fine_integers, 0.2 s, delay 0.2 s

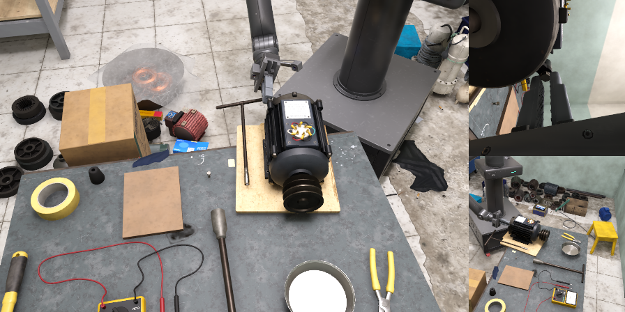R 509 -99 158, 82 57 0, -13 19 97, 10. Camera 1180 293 871, -50 -38 -78, -59 81 -1
50866,-9898,15809,6399,16744,14771,1021

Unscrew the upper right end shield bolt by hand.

50735,-9661,16113,610,16540,10040,727
